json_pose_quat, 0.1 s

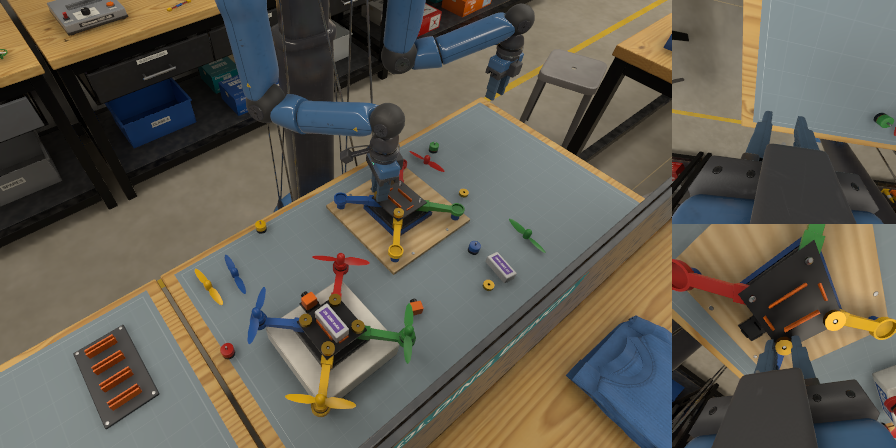R 355 -23 882, 0 0 -100, 98 -18 0, 23. L 191 480 910, 0 0 -100, 18 -98 0, 33. Base. Camera 983 -478 1720, -55 29 -78, 47 88 0
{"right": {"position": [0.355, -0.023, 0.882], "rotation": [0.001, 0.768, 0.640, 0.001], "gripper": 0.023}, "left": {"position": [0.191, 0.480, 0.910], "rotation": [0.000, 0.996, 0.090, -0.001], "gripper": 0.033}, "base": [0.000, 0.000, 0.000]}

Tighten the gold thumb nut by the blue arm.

{"right": {"position": [0.353, -0.023, 0.882], "rotation": [0.002, 0.892, 0.452, 0.001], "gripper": 0.017}}
